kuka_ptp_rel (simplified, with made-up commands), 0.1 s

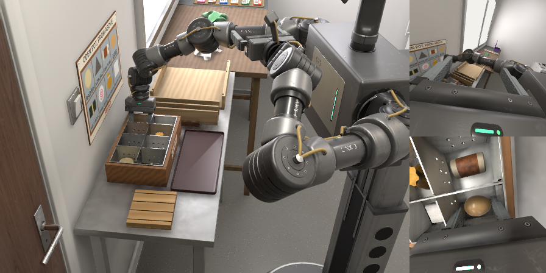R joints 84 34 -130 40 -45 40 -143, 637 -464 49, 6 23 -97, 97 -26 0, 58. L joints 99 31 -56 143 -37 -17 -52, 322 -52 596, 9 -99 -7, -100 -9 -2, 110. Torso joints 845. Base. Camera 633 1022 1068, -13 -80 -58, -99 16 1

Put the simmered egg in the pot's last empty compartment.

R: PTP_REL {A1 0.93, A2 0.50, A3 0.12, A4 1.21, A5 -0.60, A6 -0.46, A7 0.02}
R: GRIP(57.9)
L: PTP_REL {A1 0.04, A2 0.01, A3 0.01, A4 0.04, A5 -0.01, A6 -0.02, A7 0.06}
